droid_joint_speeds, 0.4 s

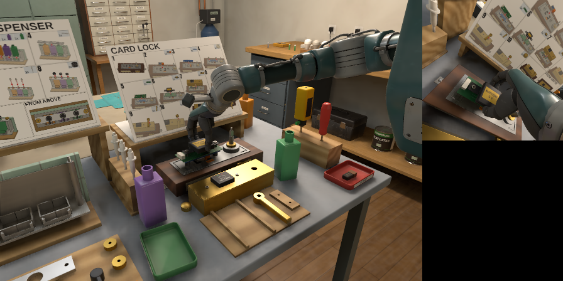R joints 73 9 -93 80 38 -70 77, 606 117 907, 0 0 -100, 100 8 0, 53, tips 15 13 125, 24 81 125, 6 81 125, -10 43 56, -22 42 51. Torso joints 753. Camera -85 472 1288, 78 -44 -44, -50 -87 -1

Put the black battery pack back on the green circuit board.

[-0.04, -0.01, -0.01, -0.04, -0.04, 0.03, 0.01, 0.60, 0.000, 0.000, 0.000, 0.000, 0.000, 0.000, 0.000, 0.000, 0.000, 0.000, 0.000, 0.000, 0.000, 0.000, 0.000, 0.000]
